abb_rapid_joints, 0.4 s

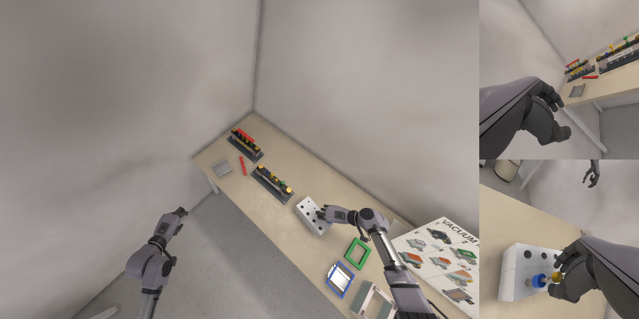R joints -10 41 84 84 -63 -110, 360 -437 104, 31 -3 -95, 11 99 0, 31, tips 15 24 125, 23 70 126, 5 70 125, -11 40 66, -27 37 60. L joints -38 9 127 22 -33 -18, 324 255 208, 33 -9 -94, -91 24 -34, 38, tips 15 -20 125, 23 -73 125, 5 -73 125, -11 -40 66, -27 -37 59. Torso joints 723. Base. Head 0 62. Camera 224 0 968, 47 0 -88, 0 -100 0
T_ROB_R: MoveAbsJ [-9.7,40.9,83.5,83.5,-63.4,-109.8], vmax, fine, tool0;
T_ROB_R: g_MoveTo 30.6;
T_ROB_R: Set_thumb [15.3,24.0,124.5];
T_ROB_R: Set_index [22.5,69.8,125.8];
T_ROB_R: Set_middle [5.0,69.6,125.4];
T_ROB_R: Set_ring [-11.3,40.3,65.8];
T_ROB_R: Set_little [-27.0,37.4,59.5];
T_ROB_L: MoveAbsJ [-37.7,9.2,126.8,22.1,-33.0,-17.8], vmax, fine, tool0;
T_ROB_L: g_MoveTo 37.5;
T_ROB_L: Set_thumb [14.8,-20.4,124.5];
T_ROB_L: Set_index [22.8,-73.2,125.2];
T_ROB_L: Set_middle [5.0,-72.6,125.1];
T_ROB_L: Set_ring [-11.3,-39.9,65.9];
T_ROB_L: Set_little [-27.0,-37.2,59.2];
Set_torso [723.3];
Set_base [0.0,0.0,0.0];
Set_head [-0.1,61.9];

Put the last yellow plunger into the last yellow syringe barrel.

T_ROB_R: MoveAbsJ [-9.5,40.8,83.4,83.2,-63.9,-109.4], vmax, fine, tool0;
T_ROB_R: g_MoveTo 17.0;
T_ROB_R: Set_thumb [15.3,30.9,124.5];
T_ROB_R: Set_index [21.3,60.2,125.9];
T_ROB_R: Set_middle [5.0,62.6,125.4];
T_ROB_R: Set_ring [-11.5,40.3,65.8];
T_ROB_R: Set_little [-27.4,37.9,58.8];
T_ROB_L: g_MoveTo 37.8;
T_ROB_L: Set_thumb [15.1,-20.6,124.5];
T_ROB_L: Set_index [22.5,-73.2,125.2];
T_ROB_L: Set_middle [5.0,-73.3,124.9];
T_ROB_L: Set_ring [-11.5,-39.9,66.0];
T_ROB_L: Set_little [-27.2,-37.1,59.2];
